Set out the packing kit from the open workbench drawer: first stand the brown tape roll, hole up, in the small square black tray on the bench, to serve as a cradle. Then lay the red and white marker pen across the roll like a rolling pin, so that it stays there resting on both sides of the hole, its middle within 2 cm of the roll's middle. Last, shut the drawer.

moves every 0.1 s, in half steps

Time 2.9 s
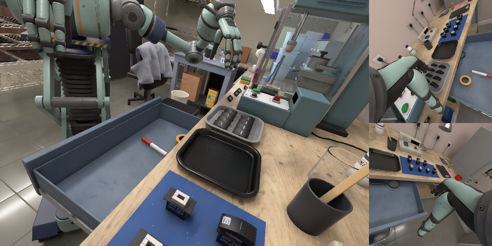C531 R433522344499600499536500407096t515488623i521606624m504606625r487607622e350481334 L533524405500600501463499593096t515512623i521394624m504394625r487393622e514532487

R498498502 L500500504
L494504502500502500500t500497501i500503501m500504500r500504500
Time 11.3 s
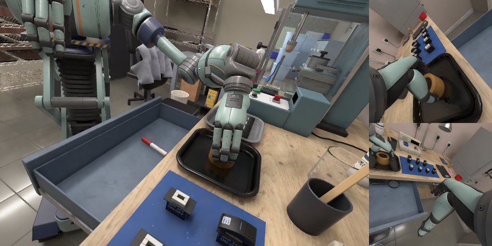C531 R433522344499600500536500407096t515488623i521606624m504606625r487607622e350481334 L529562326517598494532500595057t514489624i521419626m504416625r487420622e510540426

L498498504500500500500
hold
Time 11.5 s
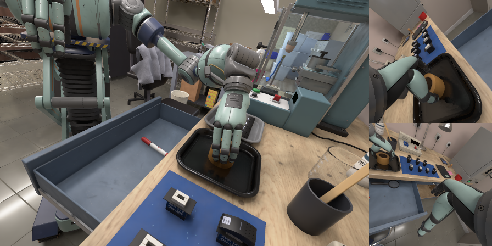C531 R433522344499600500536500407096t515488623i521606624m504606625r487607622e350481334 L529562326517598494532500595057t515489624i521419626m504416625r487420622e510540426

hold
L498498504
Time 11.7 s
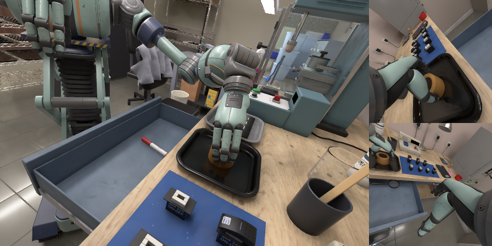C531 R433522344499600500536500407096t515488623i521606624m504606625r487607622e350481334 L529562326517598494532500595057t515489624i521419626m504416625r487420622e510540426

hold
hold
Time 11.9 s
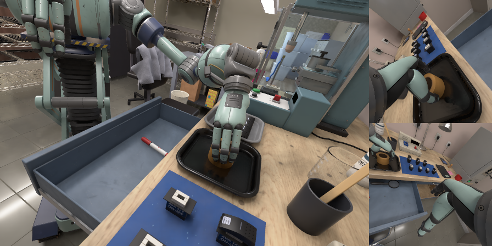C531 R433522344499600500536500407096t515488623i521606624m504606625r487607622e350481334 L529562326517598494532500595057t515489624i521419626m504416625r487420622e510540426

hold
Lt501480497i499511498
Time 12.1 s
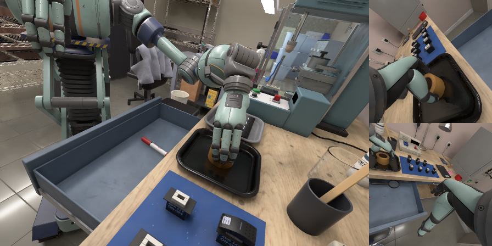C531 R433522344499600500536500407096t515488623i521606624m504606625r487607622e350481334 L529562326517598494532500595057t515489624i521419626m504416625r487420622e510540426

Lt500490500i500505500m500503500r500502500
Lt499500500i501500500m500499500r500499500
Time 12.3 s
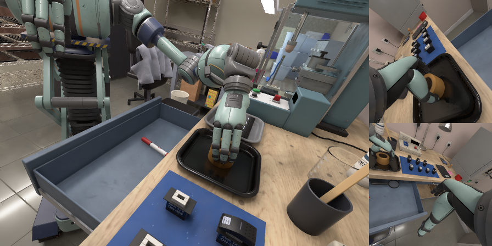C531 R433522344499600500536500407096t515488623i521606624m504606625r487607622e350481334 L529561326517598494532500595058t515490624i521419626m504416625r487420622e510540426

Lt500501500i500499500
Lm500499500r500499500
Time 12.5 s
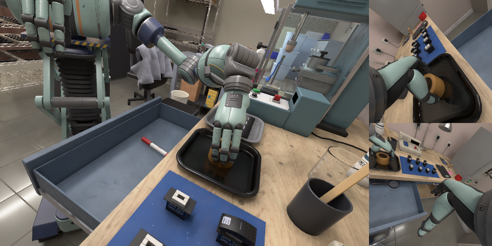C531 R433522344499600500536500407096t515488623i521606624m504606625r487607622e350481334 L529561326517598494532500595060t515491624i521418626m504415625r487420622e510540426

Li500499500m500499500r500499500
Lt500501500i500498500m500498500r500498500
Lt500505500i500494500m500495500r500494500
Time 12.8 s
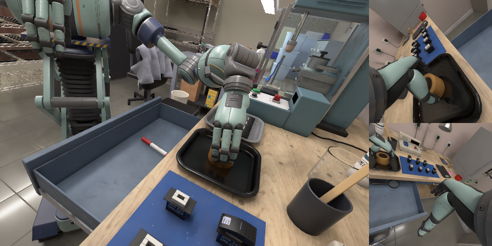C531 R433522344499600500536500407096t515488623i521606624m504606625r487607622e350481334 L529561326517598494532500595061t515492624i521416626m503414625r487418622e510540426

Lm500496500r500492500
Lt500503500i500497500m500499500
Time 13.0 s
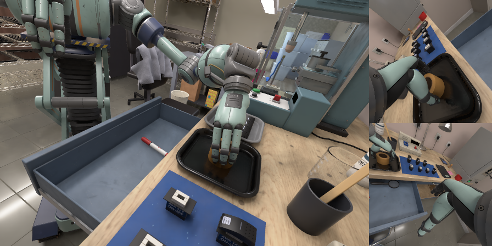C531 R433522344499600500536500407096t515488623i521606624m504606625r487607622e350481334 L529562326517598494532500595067t515494624i521413626m503411625r487415622e510540426

Li500499500
L500492504t500503500i500496500m501497500r500495500
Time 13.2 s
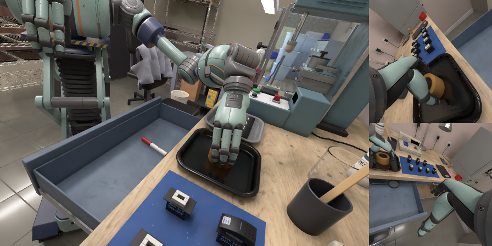C531 R433522344499600500536500407096t515488623i521606624m504606625r487607622e350481334 L529562326517598494532500595070t515496624i521412626m503411625r487411622e510540426

L500482504t500506500i500493500m501494500r500494500
L498462504i500495500m500495500
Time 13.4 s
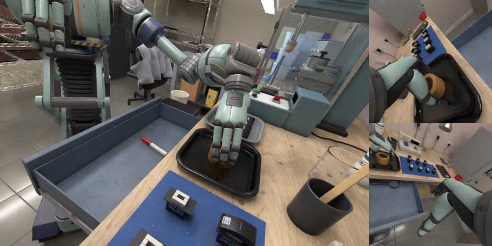C531 R433522344499600500536500407096t515488623i521606624m504606625r487607622e350481334 L529560326517598494532500595076t515499624i521407626m504407625r487407622e510540425

L491440507t501500500i500499500m499500500r501500500
L475438516500502502500t500494500i500505500m500505500r501505500
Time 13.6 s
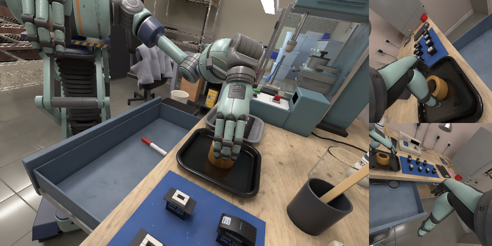C531 R433522344499600500536500407096t515488623i521606624m504606625r487607622e350481334 L529555326517598494533500595080t515501624i521406626m504406625r487406622e511538425

L450454528502504504500t500491500i500508500m500509500r500508500
L427478541504508504500t500490500i500510500m500510500r500510500
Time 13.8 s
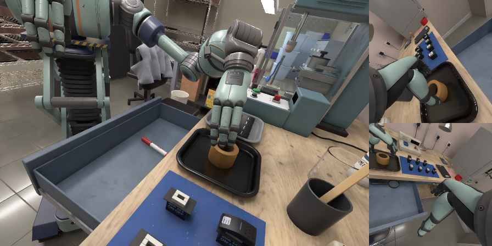C531 R433522344499600500536500407096t515488623i521606624m504606625r487607622e350481334 L524549328516599494534500594070t515496624i521411626m504411625r488410622e512537426

L414494550504510504500t500489500i500510500m500511500r500510500
L410512555504510506500t500489500i500510500m500510500r500510500
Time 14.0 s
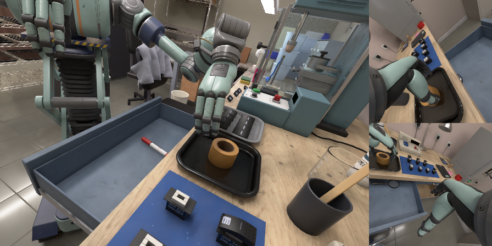C531 R433522344499600500536500407096t515488623i521606624m504606625r487607622e350481334 L515549333514599495537499593057t515489624i521417626m504418626r488417622e512539429

L415530560503512508500t500497500i500504500m500505500r500505500
L427550563503512508500t500498500i500504500m500504500r500504500
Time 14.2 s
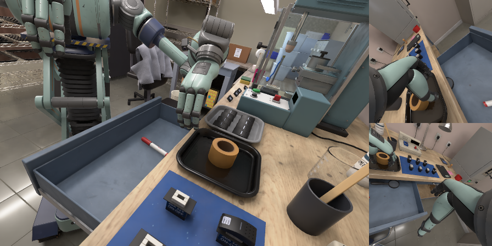C531 R433522344499600500536500407096t515488623i521606624m504606625r487607622e350481334 L506551339512599495541499591046t515484625i521422626m504423625r488422622e512543434

L443566564504512506500t500501500i500502500m500501500
L457578563504510506500t500494499i500505499m500502499
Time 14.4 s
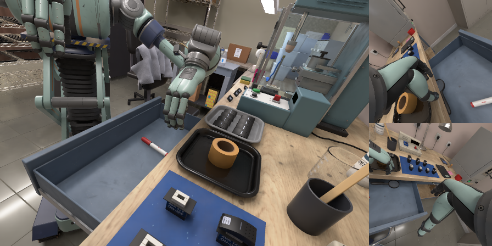C531 R433522344499600500536500407096t515488623i521606624m504606625r487607622e350481334 L500558345510599496545499589045t515484625i521424626m504424625r488424622e511546441

L465584562504510506500t500499500i500501500m500501500
L467588562504510506500t500498500i500502500m500501500
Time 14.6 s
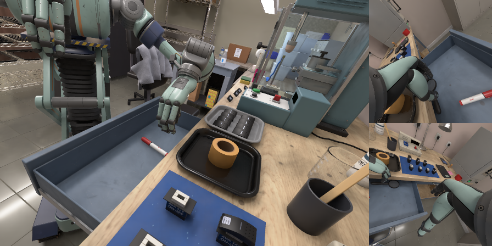C531 R433522344499600500536500407096t515488623i521606624m504606625r487607622e350481334 L496567352507600497548499588041t515481624i521426625m504425625r488424622e511550449

L469588562504510506500i500499500m500499500
L469586562504510506500
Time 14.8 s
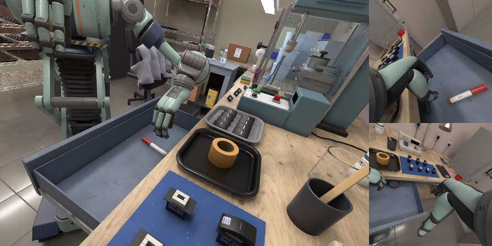C531 R433522344499600500536500407096t515488623i521606624m504606625r487607622e350481334 L492576358505600498551499586041t515482624i521426625m504425625r488424622e509552457

L469584560504510506500
L472578554504510504500
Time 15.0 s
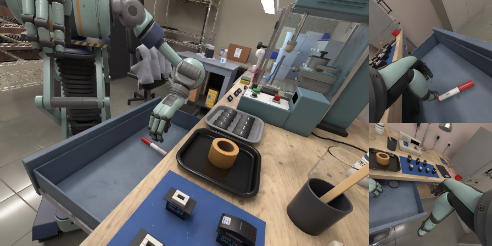C531 R433522344499600500536500407096t515488623i521606624m504606625r487607622e350481334 L489585364503600499554500584042t515481624i521425625m504424625r488424622e508554464

L474566546504508504500
L481548535502506504500m500501500e481520513
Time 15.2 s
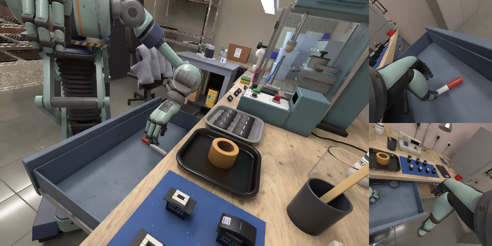C531 R433522344499600500536500407096t515488623i521606624m504606625r487607622e350481334 L486592369501600500557499582042t515481624i521425625m504424625r488424622e506555469

L488530525e486518501
L495516514500502500500
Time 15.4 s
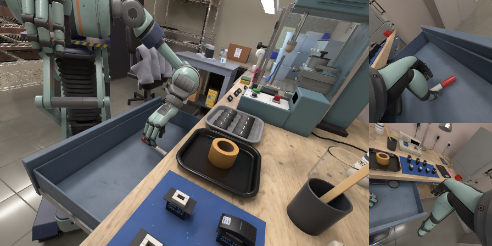C531 R433522344499600500536500407096t515488623i521606624m504606625r487607622e350481334 L485595371500600500558500581042t515481624i521425625m504425625r488424622e505556472

hold
hold
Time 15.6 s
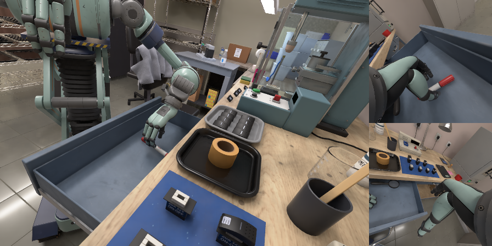C531 R433522344499600500536500407096t515488623i521606624m504606625r487607622e350481334 L485597372500600500559500581041t515481624i521425625m504425625r488424622e505556472

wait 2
L500502504
L500506504
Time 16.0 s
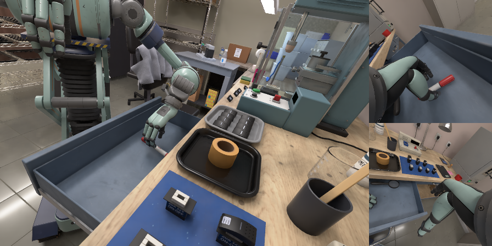C531 R433522344499600500536500407096t515488623i521606624m504606625r487607622e350481334 L485597372500600500559500581041t515481624i521425625m504425625r488424622e505556472

L500510504
L500510502
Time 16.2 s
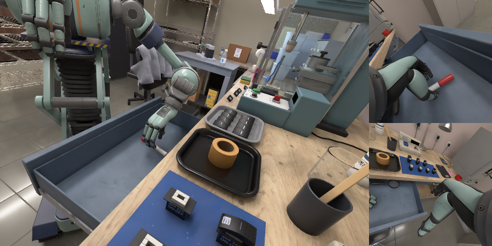C531 R433522344499600500536500407096t515488623i521606624m504606625r487607622e350481334 L485598372500600500559500581041t515481624i521425625m504425625r488424622e505557472

L500510502
L500510502
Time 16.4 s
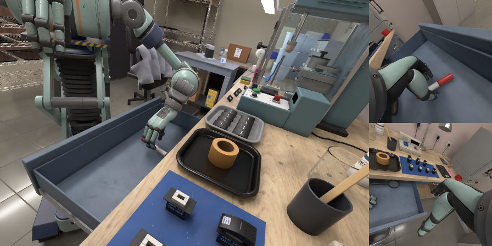C531 R433522344499600500536500407096t515488623i521606624m504606625r487607622e350481334 L485599372500600500559500581041t515481624i521425625m504425625r488424622e504557472

L500510504
L500510504
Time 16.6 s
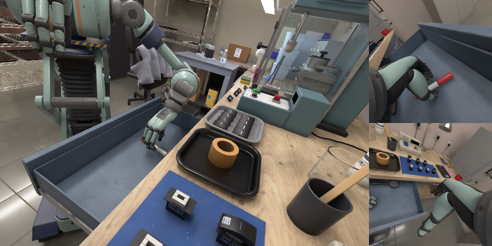C531 R433522344499600500536500407096t515488623i521606624m504606625r487607622e350481334 L485601372500600500559500581041t515481624i521425625m504425625r488424622e504557472

L500510504
L500510504
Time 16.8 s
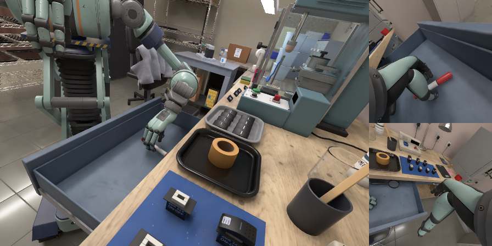C531 R433522344499600500536500407096t515488623i521606624m504606625r487607622e350481334 L485602372500600500559500581041t515481624i521425625m504425625r488424622e504558472

L500510502
L500510502
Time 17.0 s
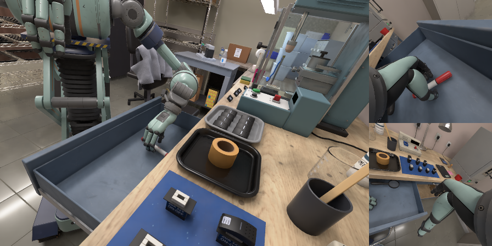C531 R433522344499600500536500407096t515488623i521606624m504606625r487607622e350481334 L485603372500600500559500581041t515481624i521425625m504425625r488424622e503558472

L500510502
L500510504
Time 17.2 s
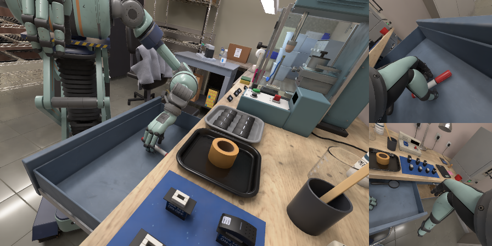C531 R433522344499600500536500407096t515488623i521606624m504606625r487607622e350481334 L485604372500600500559500581041t515481624i521425625m504425625r488424622e503559472

L500510504
L498498504
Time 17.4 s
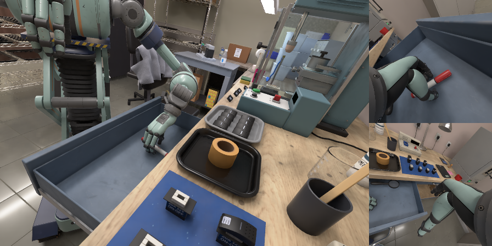C531 R433522344499600500536500407096t515488623i521606624m504606625r487607622e350481334 L485605372500600500559500581041t515481624i521425625m504425625r488424622e503559472

hold
R500500502 L500498502t500501500
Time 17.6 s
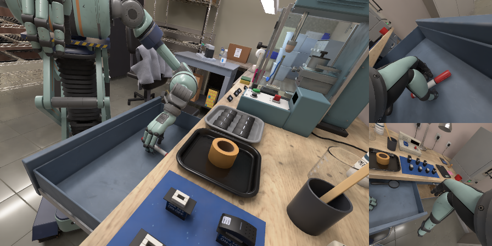C531 R433522344499600500536500407096t515488623i521606624m504606625r487607622e350481334 L485604372500600500559499581041t515481624i521425625m504425625r488424622e503559472

hold
hold
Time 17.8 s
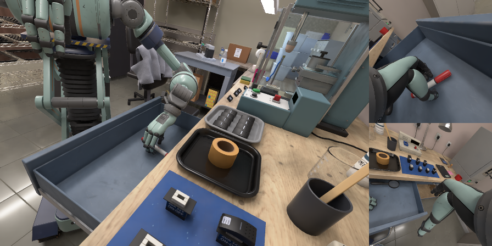C531 R433522344499600500536500407096t515488623i521606624m504606625r487607622e350481334 L485604372500600500559500581042t515482624i521425625m504425625r488424622e503559472

hold
Lt500498500i500501500m500501500r500502500
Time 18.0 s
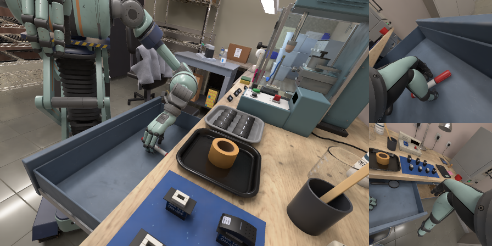C531 R433522344499600500536500407096t515488623i521606624m504606625r487607622e350481334 L485604372500600500559500581042t515482624i521425625m504425625r488424622e503559472

L502496502t500495500i500505500m500505500r500506500
Lt500492500i500508500m500508500r500509500
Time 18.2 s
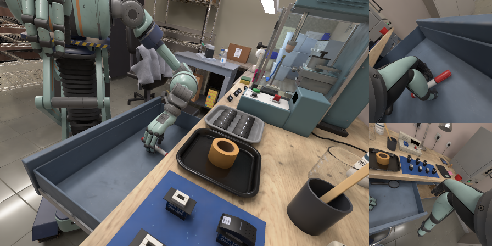C531 R433522344499600500536500407096t515488623i521606624m504606625r487607622e350481334 L485604372500600500559500581036t515479624i521428625m504428625r488428622e503558472

Lt500490500i500510500m500510500r500510500
Lt500489500i500510500m500510500r500510500
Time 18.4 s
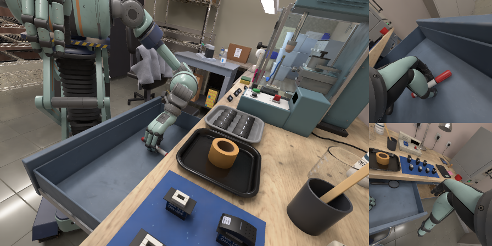C531 R433522344499600500536500407096t515488623i521606624m504606625r487607622e350481334 L485604372500600500559500581023t515473624i521435625m504435625r488435622e503558472

Lt500490500i500510500m500510500r500506500
Lt500497500i500505500m500505500r500506500
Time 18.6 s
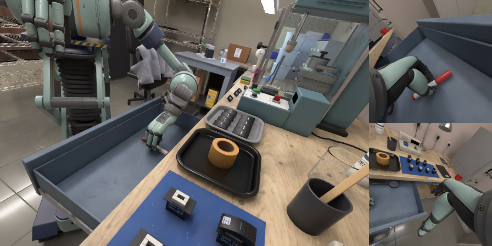C531 R433522344499600500536500407096t515488623i521606624m504606625r487607622e350481334 L485604372500600500559500581014t515468625i521439626m504439625r488439622e503558472

Li500501500m500500499r500505500
Lt501494498i500502499m500500499
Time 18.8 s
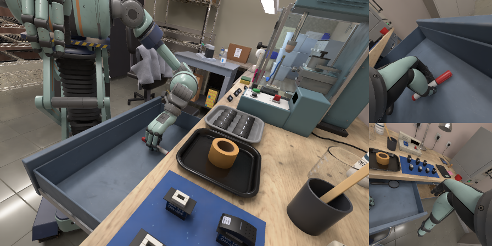C531 R433522344499600500536500407096t515488623i521606624m504606625r487607622e350481334 L485604372500600500559500581014t515469625i521440626m504440625r488442622e503558472

Lt501489496i500504498m500501499
Lt501487496i499506498m500503499r500503499
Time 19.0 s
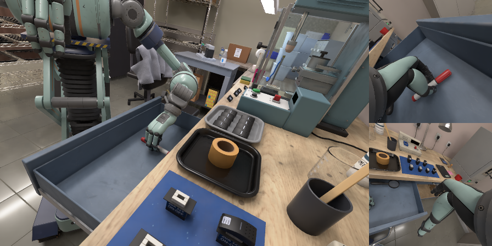C531 R433522344499600500536500407096t515488623i521606624m504606625r487607622e350481334 L485604372500600500559500581013t516467624i521439625m504440625r488443622e503558472

Li499507498
Lt500489497i499508498m500504499
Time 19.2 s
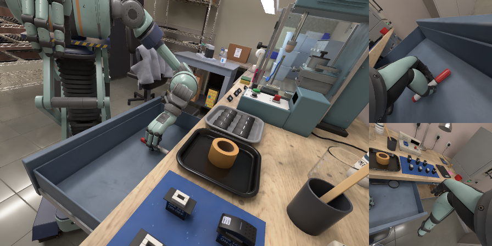C531 R433522344499600500536500407096t515488623i521606624m504606625r487607622e350481334 L485604372500600500559500581012t516467624i521439626m504440625r487443622e503558472

Li500509497
hold
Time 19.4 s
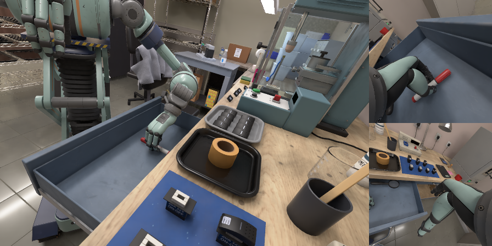C531 R433522344499600500536500407096t515488623i521606624m504606625r487607622e350481334 L485604372500600500559500581012t516467624i521439625m504441625r487444622e503558472

hold
L498486504
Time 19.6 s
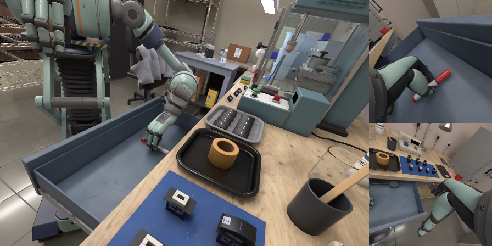C531 R433522344499600500536500407096t515488623i521606624m504606625r487607622e350481334 L485604372500600500559500581012t516468624i521440625m504441625r487444622e503558472

L500468502
L504440498i500507498m501502499
